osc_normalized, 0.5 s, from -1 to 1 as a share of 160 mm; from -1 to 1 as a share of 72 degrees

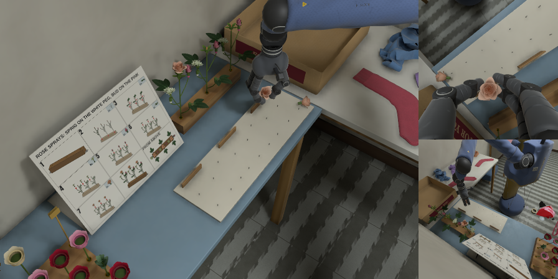R 204 -944 136, -1 2 -100, 99 -12 -1, 17, tips 0 -20 177, 15 18 178, -15 20 178. Base. Camera 730 -60 1183, -22 -58 -78, -94 35 0

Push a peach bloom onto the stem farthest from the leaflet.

[-0.022, 0.203, -0.400, -0.058, 0.008, -0.007, 0.81, 0.000, 0.000, 0.000, 0.000, 0.000, 0.000, 0.000, 0.000, 0.000, 0.000, 0.000, 0.000]
